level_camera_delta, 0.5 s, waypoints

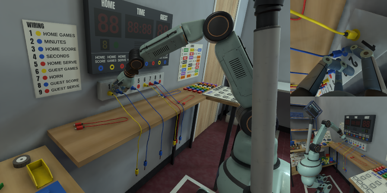R -128 271 887, -36 78 50, -46 -62 63, 38, tips 0 28 102, 23 13 147, -23 13 147. Base. Camera 1262, 1 32 95, 100 -5 0

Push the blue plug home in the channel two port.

R506501495496494497499t500500500i501500500m500500500 B500500500
